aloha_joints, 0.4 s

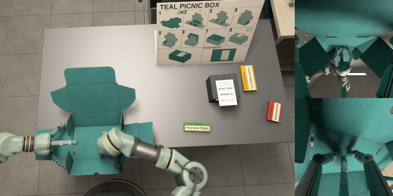R joints 73 34 -76 106 -126 97 143, 481 -73 20, 2 31 -95, 22 93 31, 14, tips 0 -14 145, 14 8 147, -13 8 146. L joints 52 42 -55 99 -88 68 47, 487 53 59, -1 -88 -47, 87 22 -44, 142, tips 0 109 127, 94 -54 130, -95 -55 129. Torso joints 334. Base. Camera 419 -253 1016, 25 -1 -97, -5 -100 0
[0.911, 0.727, -0.968, 1.728, -1.538, 1.186, 0.815, 1.00, 0.000, 0.109, 0.127, 0.094, -0.054, 0.130, -0.095, -0.055, 0.129, 1.282, 0.589, -1.328, 1.844, -2.205, 1.685, 2.492, 0.10, 0.000, -0.014, 0.145, 0.014, 0.008, 0.147, -0.013, 0.008, 0.146, 0.334, 0.000, 0.000, 0.000]

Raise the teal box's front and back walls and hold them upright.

[0.925, 0.711, -0.989, 1.724, -1.574, 1.176, 0.838, 1.00, 0.000, 0.109, 0.127, 0.096, -0.055, 0.128, -0.095, -0.055, 0.129, 1.264, 0.588, -1.334, 1.831, -2.210, 1.673, 2.486, 0.20, 0.000, -0.035, 0.152, 0.014, 0.008, 0.146, -0.014, 0.008, 0.146, 0.334, 0.000, 0.000, 0.000]
